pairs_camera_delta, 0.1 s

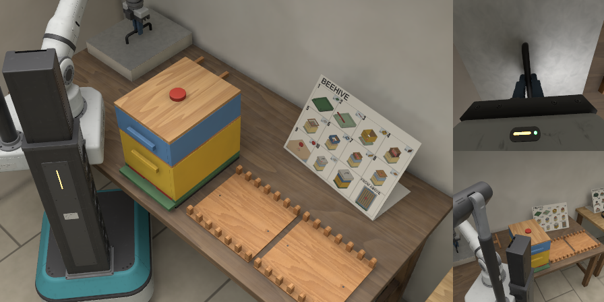R -365 -500 2470, 0 68 73, 73 50 -46, 12. Base. Camera 1552, 0 -68 -73

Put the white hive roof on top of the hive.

position x=+0 y=-1 z=-1 grip=-12 | base forward=+0 left=+0 turn_left=+0.0
